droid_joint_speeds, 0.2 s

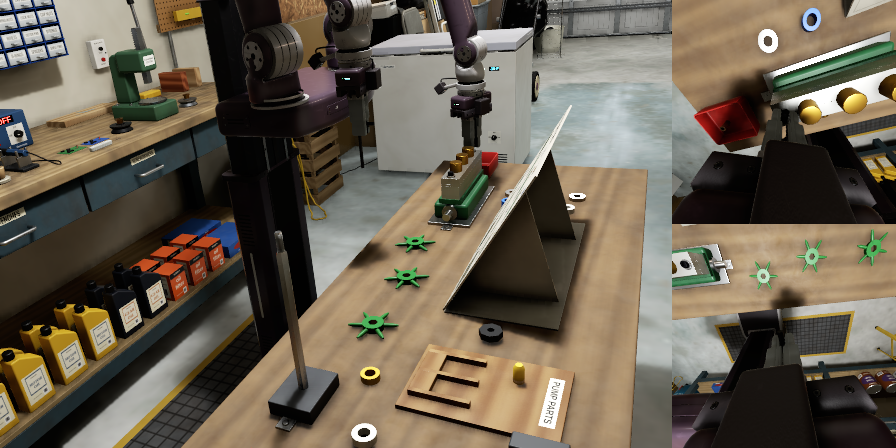R joints 16 -13 34 127 0 32 -20, 279 -250 1078, 0 0 -100, 8 -100 0, 5. L joints -10 28 34 100 0 17 -19, 401 130 933, 0 0 -100, -48 -88 0, 11. Torso joints 801. Base. Camera 772 -1284 1385, -44 80 -40, 89 44 -11

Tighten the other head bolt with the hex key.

[0.00, 0.00, 0.00, 0.00, 0.00, 0.00, 0.00, 1.00, 0.00, 0.00, 0.01, -0.01, 0.02, 0.00, -2.22, 1.00, 0.000, 0.000, 0.000, 0.00]
